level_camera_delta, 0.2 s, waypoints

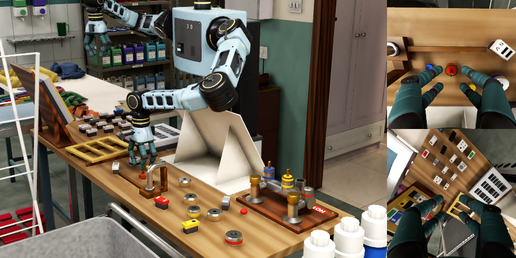R -401 330 2070, 0 100 0, 97 0 -26, 27, tips 19 -22 131, 19 22 131, -19 22 131, -19 -22 131. L -178 625 1574, 0 100 0, -59 0 81, 31, tips 18 24 131, 19 -23 131, -19 -23 131, -19 24 131. Base. Camera 684, 0 31 95, 100 1 0

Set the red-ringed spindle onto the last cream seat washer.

R500500500500500500500t500500500i500500500m500500500r500500500 L500506500500500500501t500500501i500500500m500500500r500500500 B500500500
